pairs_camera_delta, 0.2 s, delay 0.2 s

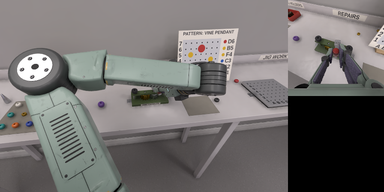R 67 -30 557, -38 3 93, 88 -31 37, 17. Camera 445, 0 -76 -66

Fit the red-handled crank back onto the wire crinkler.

position x=+0 y=+4 z=+3 rotation rx=+0.0 ry=-0.1 rz=+0.1 grip=+19
